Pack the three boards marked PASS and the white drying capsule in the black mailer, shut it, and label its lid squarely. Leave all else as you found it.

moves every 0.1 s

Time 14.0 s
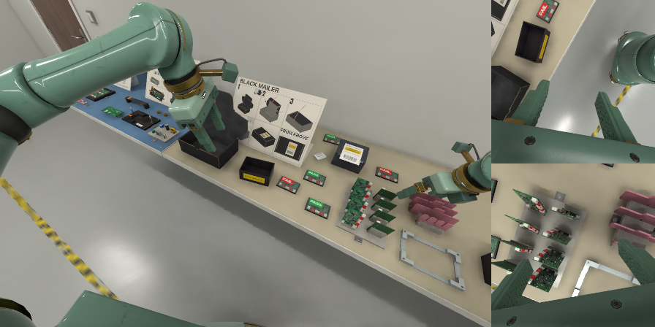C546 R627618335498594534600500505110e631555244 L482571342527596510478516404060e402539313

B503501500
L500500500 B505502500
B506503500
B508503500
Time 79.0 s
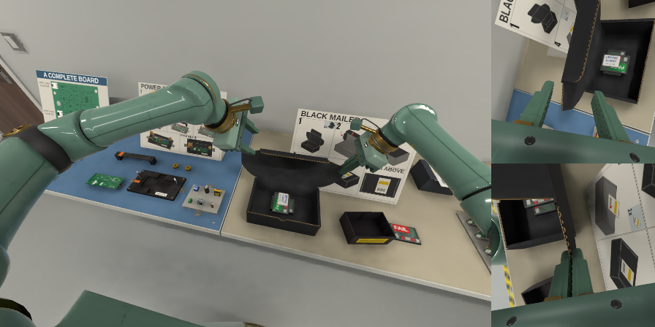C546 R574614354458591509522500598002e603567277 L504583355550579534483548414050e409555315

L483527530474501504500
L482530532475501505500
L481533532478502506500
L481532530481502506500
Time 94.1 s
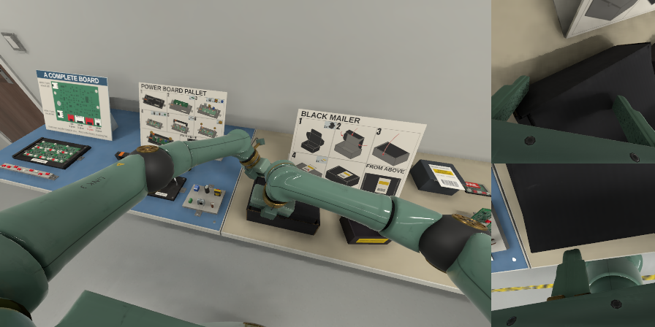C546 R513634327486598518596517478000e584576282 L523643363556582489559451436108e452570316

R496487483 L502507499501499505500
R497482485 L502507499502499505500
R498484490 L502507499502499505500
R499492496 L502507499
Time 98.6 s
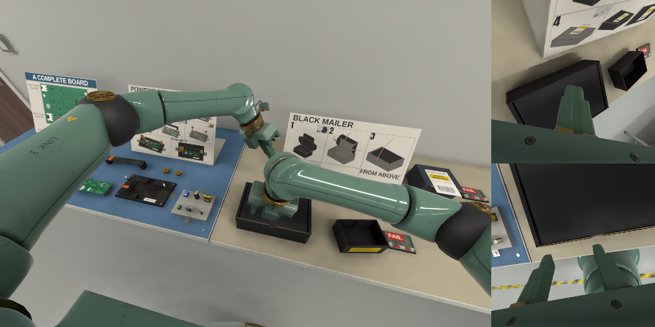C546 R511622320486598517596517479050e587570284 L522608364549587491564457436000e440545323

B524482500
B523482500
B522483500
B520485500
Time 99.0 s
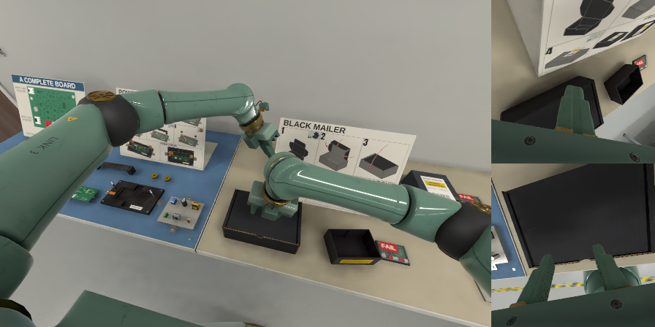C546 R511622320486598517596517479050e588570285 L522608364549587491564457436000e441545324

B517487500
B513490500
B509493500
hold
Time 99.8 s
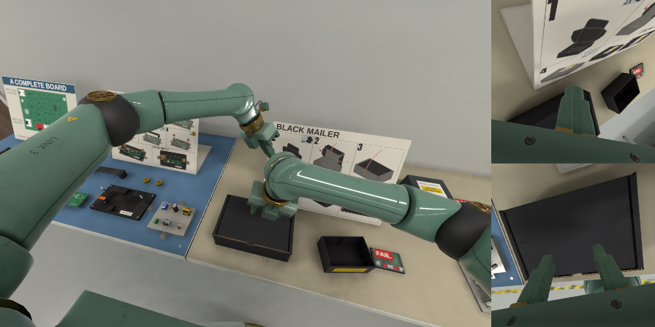C546 R511622320486598517596517479050e587570285 L522608364549587491564457436000e440545323

hold
hold
R523500501505494496500
R547500504509488491500
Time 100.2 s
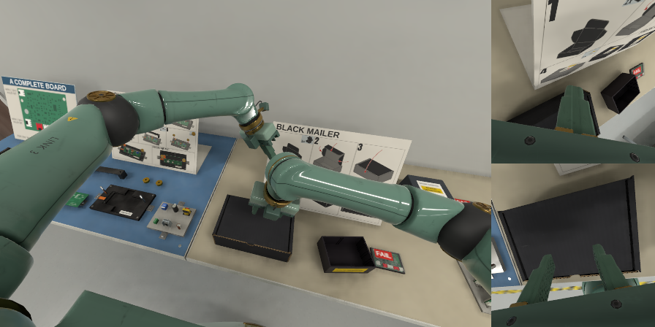C546 R515622320488597520597516483050e590570283 L522608364549586491564457436000e440545323

R557500504511487489500
R557500504510487488500
R555499504509486488500
R555499505509486487500
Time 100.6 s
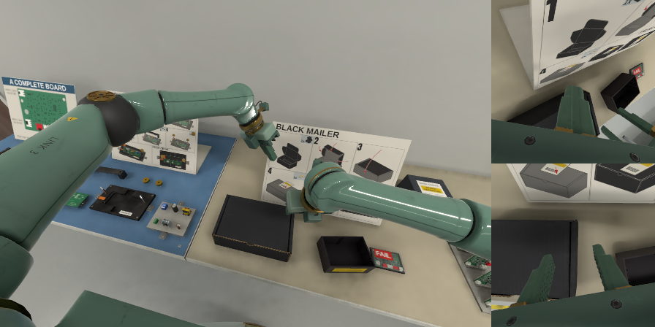C546 R539622323498594533600500505050e606567274 L522608364549587491564457436000e440545323

R555500504509487486500
R556499504509488486500
R556499504508488486500
R555499503507488485500
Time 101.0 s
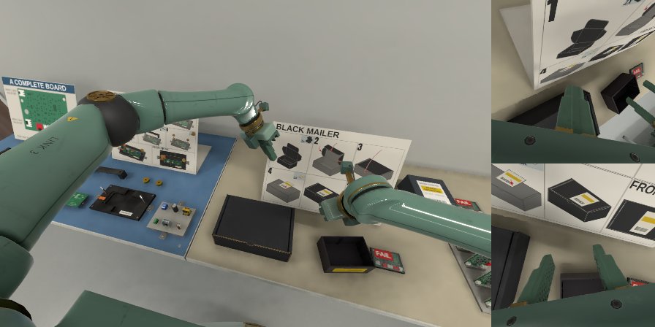C546 R564622325509588547595478523050e620564261 L522608364549587491564457436000e440545323

R555499503507488484500
R555499504507489484500
R555498504507490484500
R555498504506490484500
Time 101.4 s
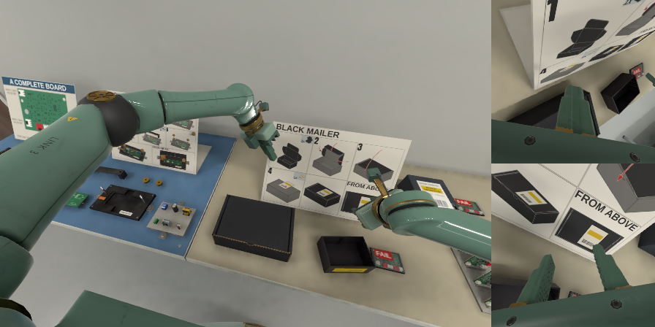C546 R585622327518580557584457533050e629560247 L522608364549587491564457436000e440545323

R555498503505490483500
R556498503505490482500e511487476
R555498503505491482500
R555498503505491482500
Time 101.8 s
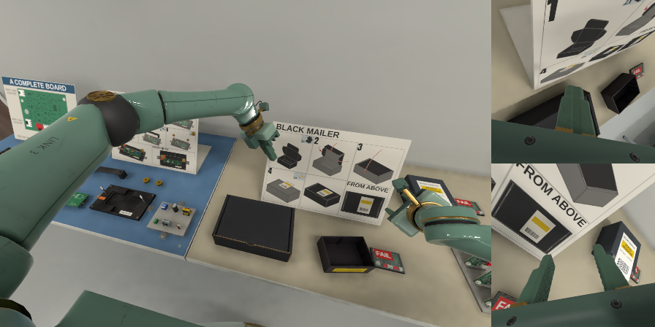C546 R612621330530568568561432541050e633556236 L522608364549587491564457436000e440545323

R555497503504492482500
R555497503503493481500
R554498503503493481500
R554497503503494481500
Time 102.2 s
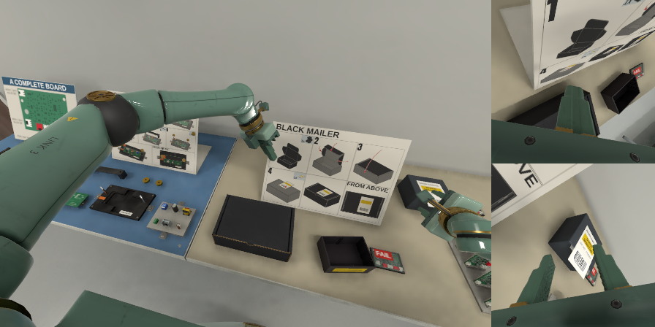C546 R636620331538554575534416543050e635554230 L522608364549587491564457436000e440545323

R554497502503495481500
R550497502503495482500e500500501
R531498501502497488500e500499502
Re500500502
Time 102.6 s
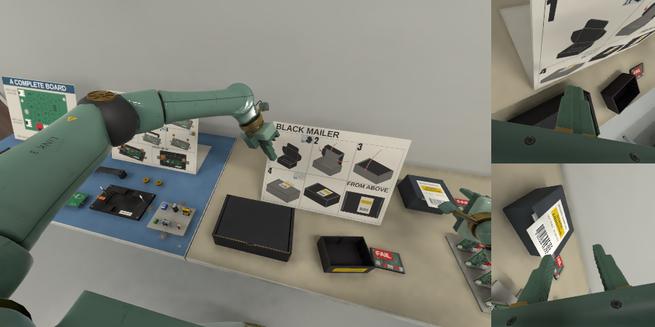C546 R656620333544541580509409542050e635554229 L522608364549587491564457436000e440545323

R500499500
hold
hold
hold
hold
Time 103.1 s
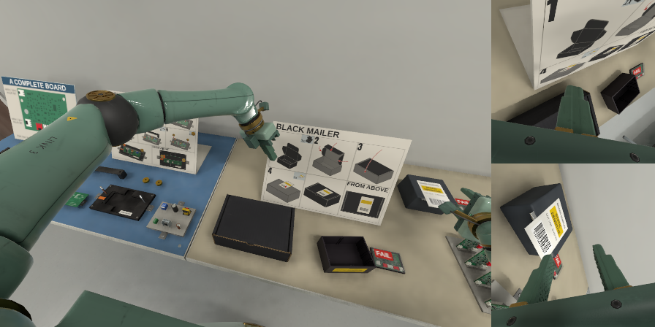C546 R656619333545541580509409541050e635554230 L522608364549587491564457436000e440545323

R500499501
hold
hold
hold
R499511499
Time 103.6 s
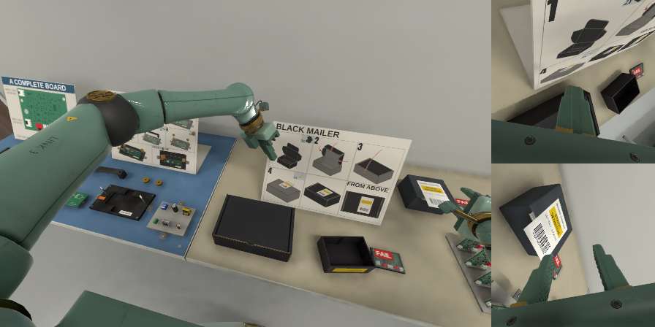C546 R656619333545541580509409541050e635554230 L522608364549587491564457436000e440545323

R498523499
R497527500
R497526500
R498522500
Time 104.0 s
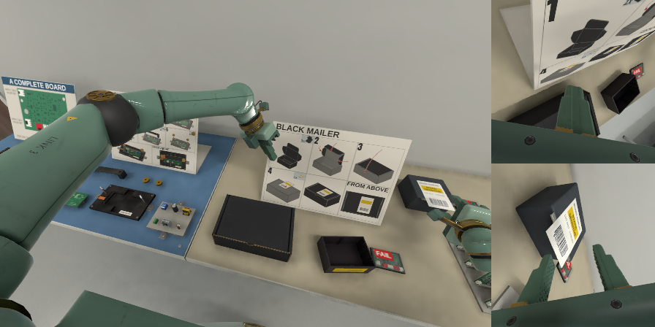C546 R655630333545541580509409541050e633560233 L522608364549587491564457436000e440545323

R499517500
R501509505
R502503512
R504499515
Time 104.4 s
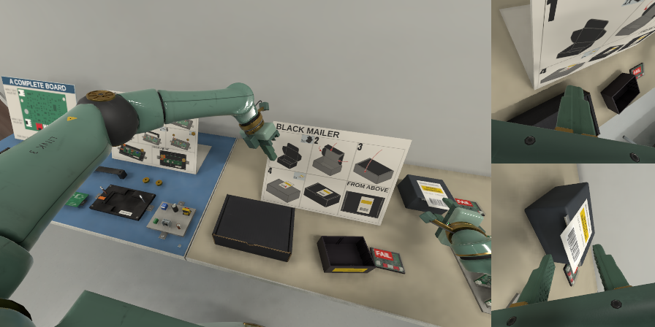C546 R656635335545541580509409541050e631564237 L522608364549587491564457436000e440545323

R503499514500500500485
hold
R500499500500500500481
R500499497
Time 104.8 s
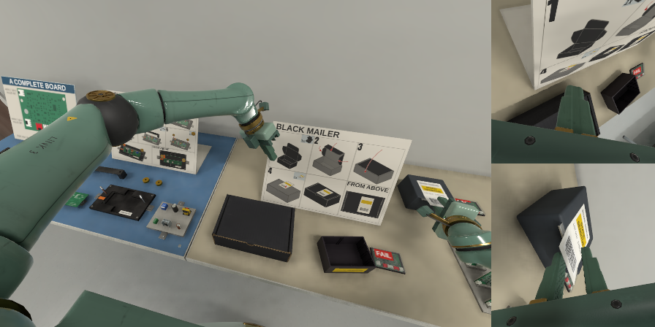C546 R657635339544541580509409541020e629565240 L522608364549587491564457436000e440545323

R500499497
hold
hold
R500500500500501500480
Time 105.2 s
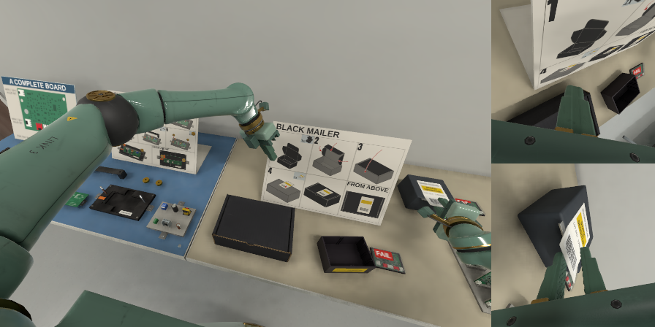C546 R657635339544541580509409541020e630565239 L522608364549587491564457436000e440545323

hold
R499499500500500500500
hold
hold
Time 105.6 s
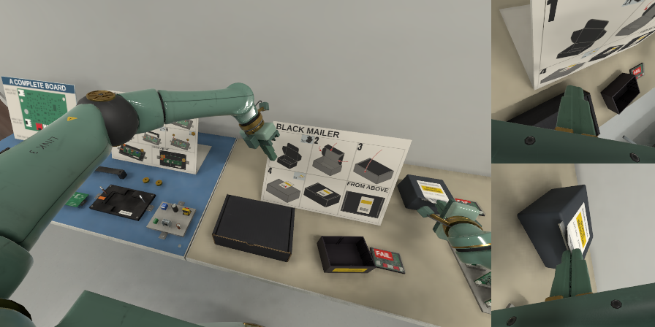C546 R657635339545541580510409541000e630565240 L522608364549587491564457436000e440545323

hold
hold
R499500499
hold
hold
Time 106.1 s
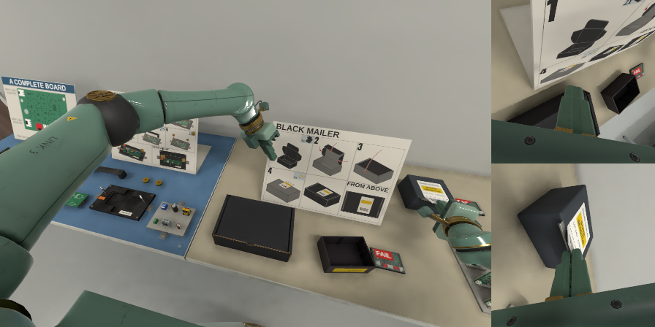C546 R657635339545541580509409541000e629565240 L522608364549587491564457436000e440545323

R499499499
hold
hold
R498486495 L491490509505497504500
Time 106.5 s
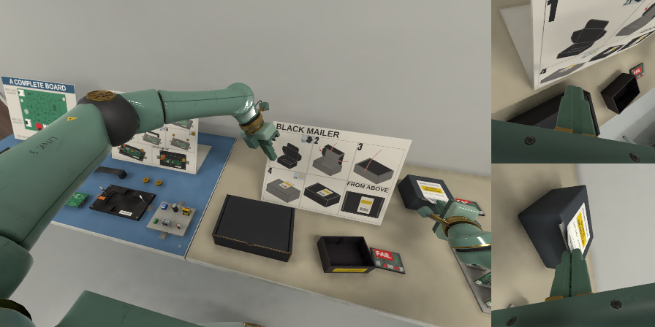C546 R656635339545541580510409541000e630565239 L522608364549587491564457436000e440545323

R496472490 L481481518511493507500
R492463485500498500500 L478477521513492508500
R486462481501496500500 L479479520512493508500
R472473477503492501500 L488486512507496505500
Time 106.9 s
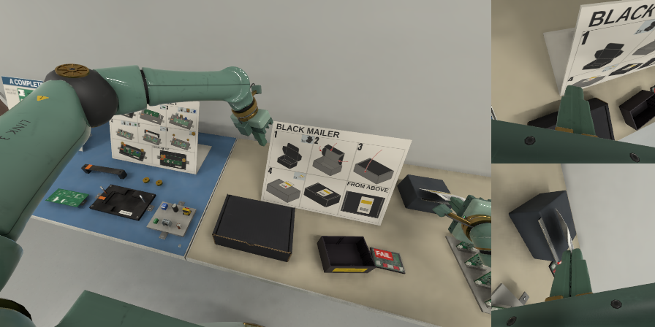C546 R651619331542540582508409540000e635556229 L512598373538591513575478437000e435535323

R459487474504488501500 L496496504
R453496472505485500500
R451500472506484501500
R450501472506484501500
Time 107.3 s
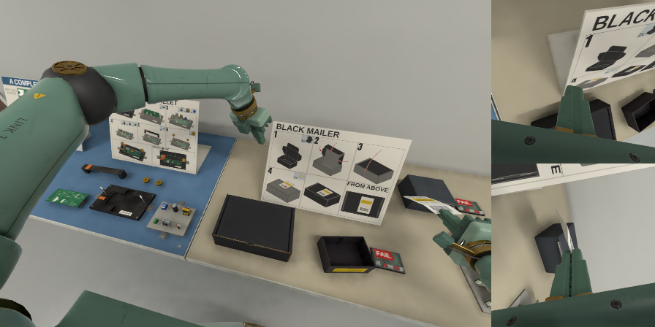C546 R631618319523534591502406535000e636552217 L512598373538592513575478438000e435534323

R450501472506484501500
R449501472506484501500
R449501471506485501500
R449500471506485501500
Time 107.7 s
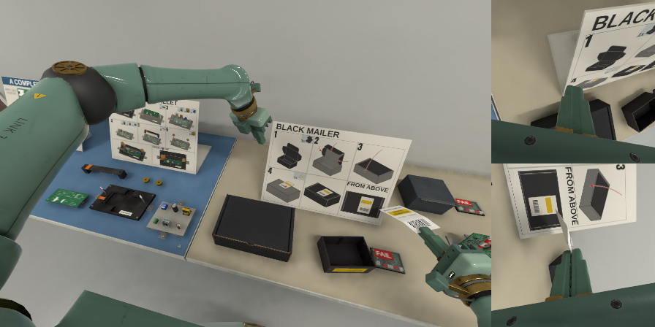C546 R610618306502526596496404526000e636550211 L512598373538592513575478438000e435534323

R450500471507484500500
R450501470507484500500
R453501472506486501500 L500499500
R470500482504491501500e499505503
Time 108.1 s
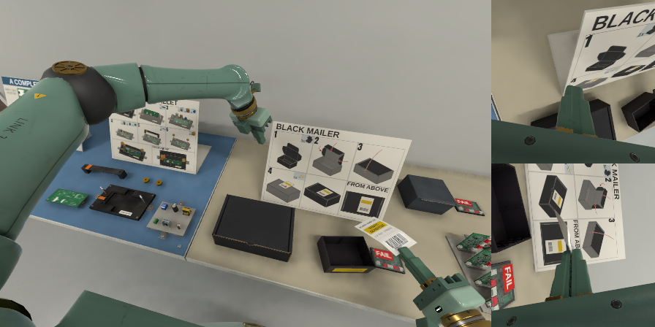C546 R590618294482518597492402517000e636552210 L512598373538592513575478438000e435534323

R488500493e500501504
hold
hold
hold
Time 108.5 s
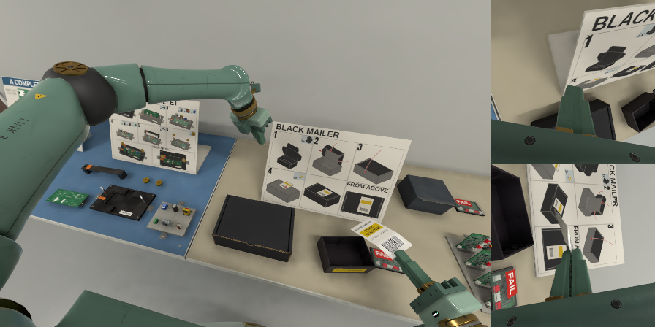C546 R589618294481517597492402516000e636553211 L512599373538592513575478438000e435534323

hold
R500500500
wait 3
B498503496
B495508490
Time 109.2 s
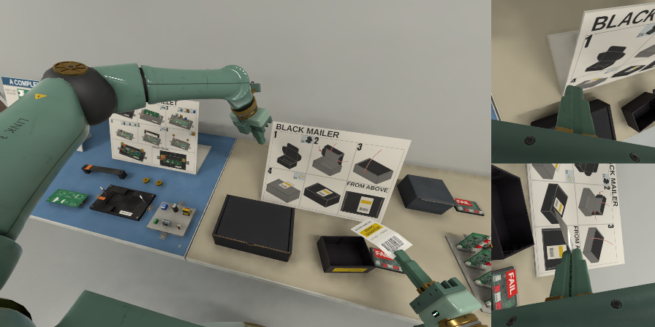C546 R589619294480517597492402516000e635553211 L512599373537592513575478438000e434534323

R499499499 B492513484
B489518477
B487524470
B484529465
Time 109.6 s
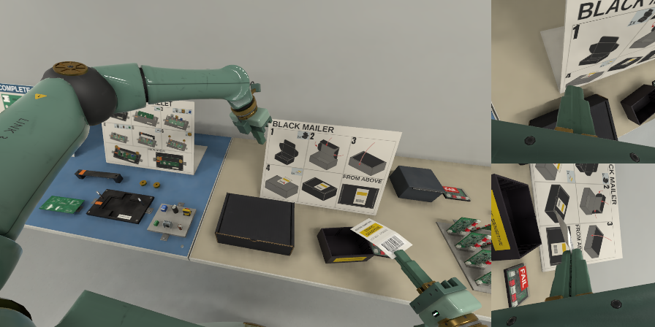C546 R589619294480517597492402516000e635553211 L512599373537592513575478438000e434534323

B481533460
B479537455
B478541450
B476543447
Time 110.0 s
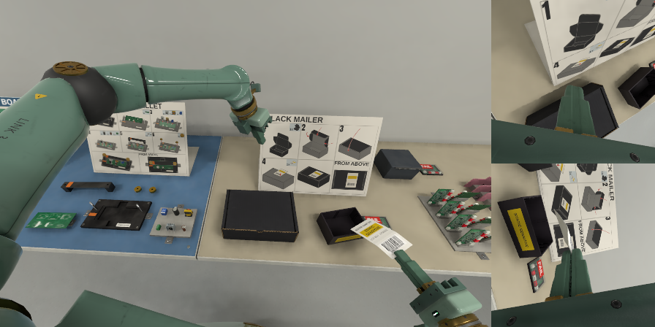C546 R589619294480517597492402515000e635553211 L512598374537592513575478438000e435534324

B475545445
B475546444
B475547443
B475546444
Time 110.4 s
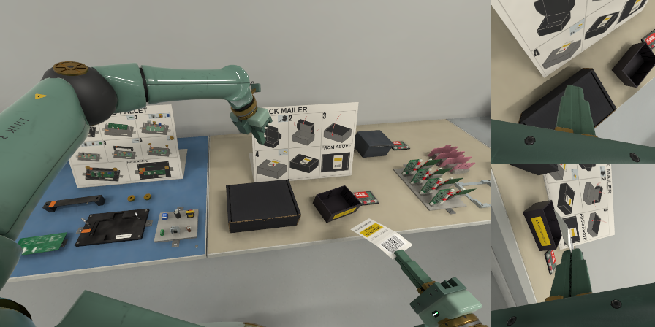C546 R589619294480517597492402515000e636553211 L512598374538592513575478438000e435534324

B475545445
B475544447
B477541450
B479538454
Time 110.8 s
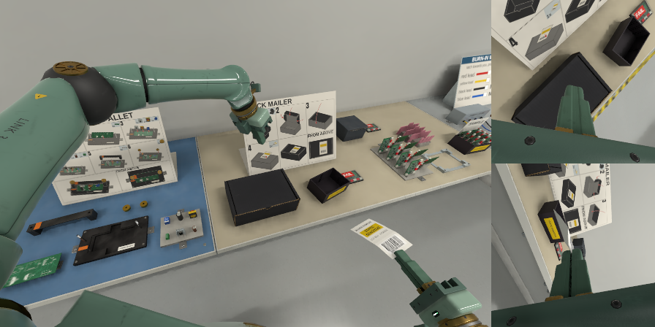C546 R589619294480517597492402515000e633553208 L512598374538592513575478438000e434534324

B481534459
B483530463
B485526469
B488520475
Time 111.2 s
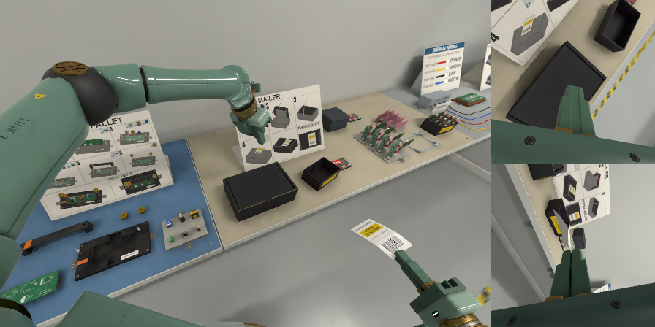C546 R589619294480517597492402515000e636553211 L512598373538592513575478438000e435534324

B491515481
B495509489
B498504496
hold
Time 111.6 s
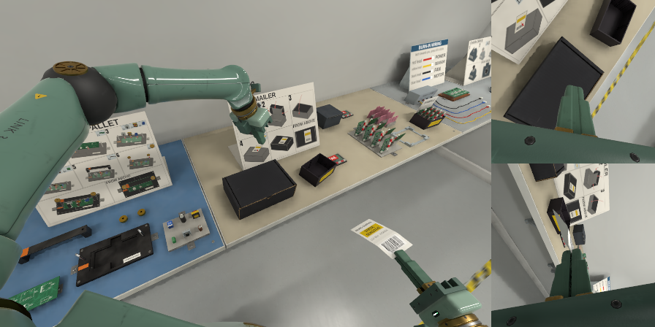C546 R589619294480517597492402516000e636553211 L512599373538592513575478438000e435534323

hold
hold
R482499514 L497519502506496503500
R465499529 L495539505511493507500
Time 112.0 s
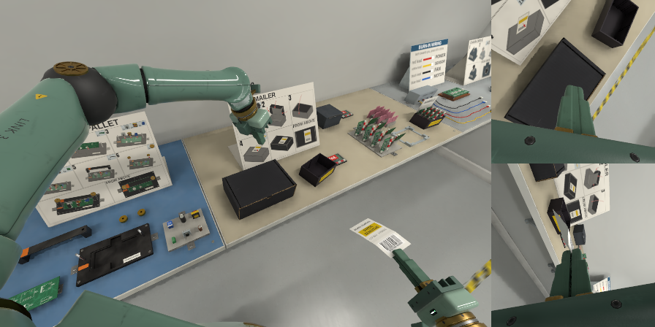C546 R586619296480517597492401515000e635555213 L512602374536592517577482439000e435535324

R458499535 L494547507513492508500
R459499534 L495542507512492508500
R458499533e487528537 L497525503508495505500
R458499533 L499507500
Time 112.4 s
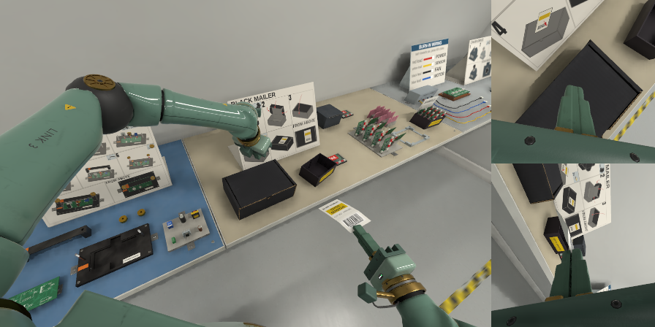C546 R570618309480517597492401515000e631568227 L510618376524591534583499445000e440539324

R458499534
R459500533
R459501533e473523538 L500500500
R459502533e470520539
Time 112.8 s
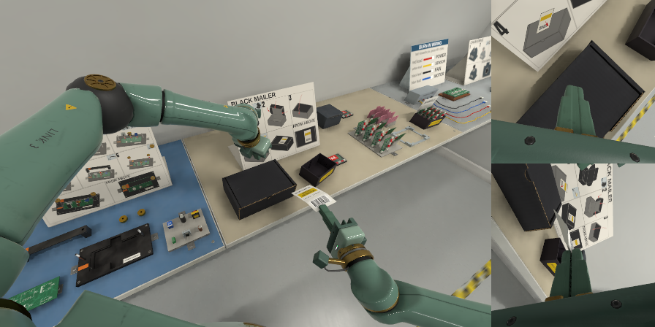C546 R552618324480516597492401515000e621580244 L510618376523591535584500445000e440539324

R459504533e467519536
R460506533e464518533
R460507533e462515532
R460508533e460512530
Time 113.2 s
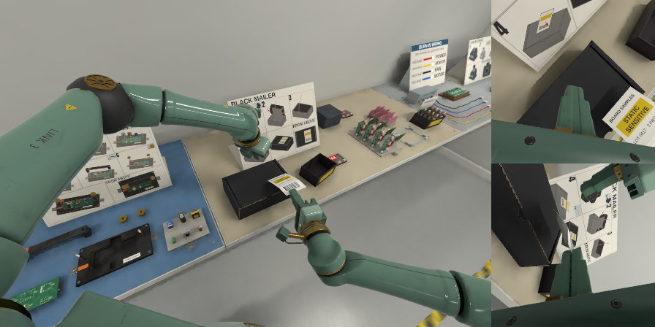C546 R532621341480516597492401515000e605587259 L510618376523591535584500445000e440539324

R460509533e458510528
R463509530e459507525
R477505518
hold
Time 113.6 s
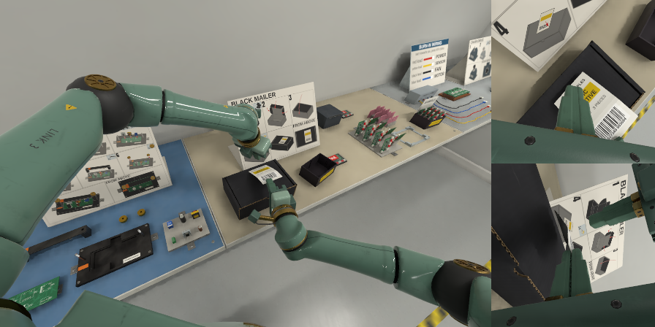C546 R517624353480516597492401515000e589590268 L510618376523591535584500445000e440539323

hold
R502500499
R500502500 L500502499
R501512500 L501513497
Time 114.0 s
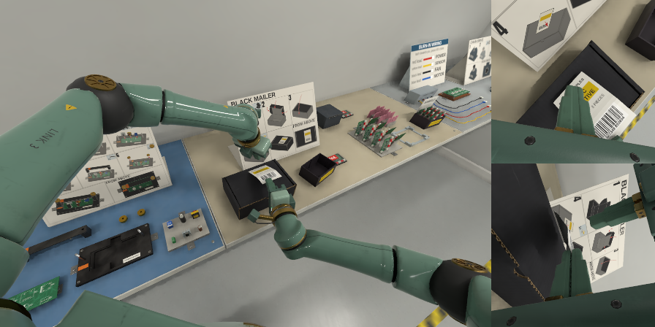C546 R517624353480517597492402515000e589590269 L510619376523591535584500445000e440539324

R503521499 L504524495
R503521499 L505530493e511515499
R501516499 L504529494
R500508499 L503522496
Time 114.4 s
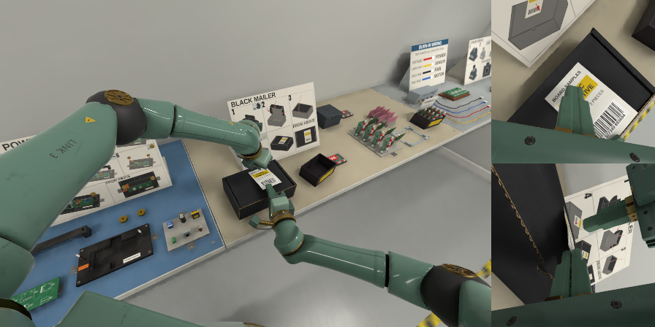C546 R518633353480516597492401515000e586593267 L512631374523591535584500445000e444546323

L500517498
L500514500
R500499499500500500510 L500513500
R500498500500500500508 L500508499
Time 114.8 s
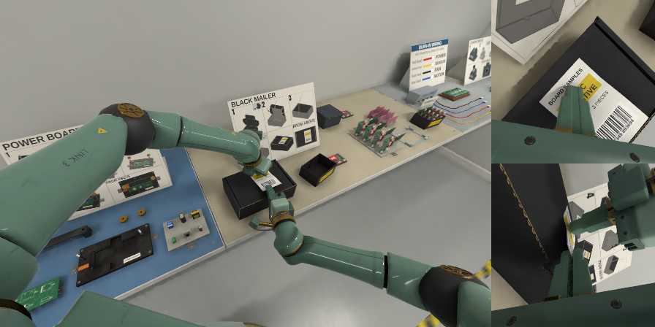C546 R518633353480517597492402515002e586593267 L512637374523591535584500445000e445550323

R500500500 L500501501500500500510
L500500500500500500505
hold
hold
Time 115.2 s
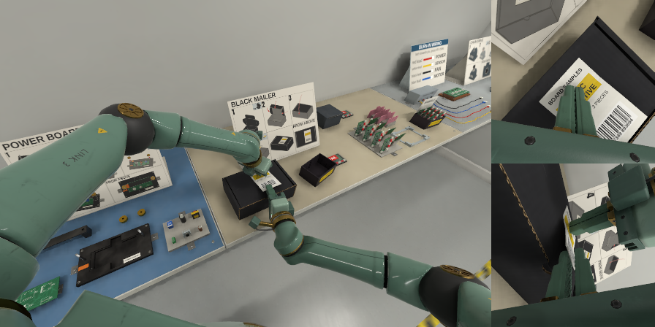C546 R518633353480517597492402515006e586593267 L512637374523591535584500445000e446550323

hold
R500497499500500500507 L500501500
R500495497
R502496490 L500501499
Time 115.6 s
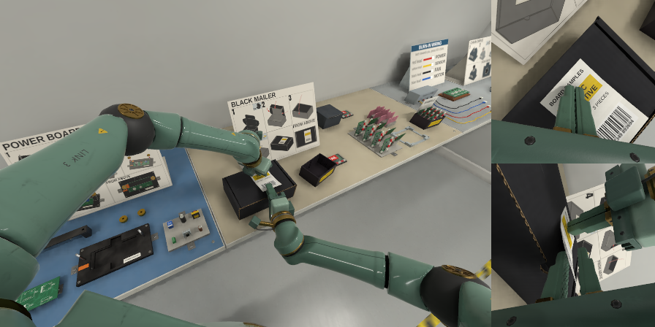C546 R518632352480517597492402515013e587593267 L512637374523591535584500445000e446550323

R504498482
R504499477
R505498475500500500518 L500500501
R505494472 L501493498
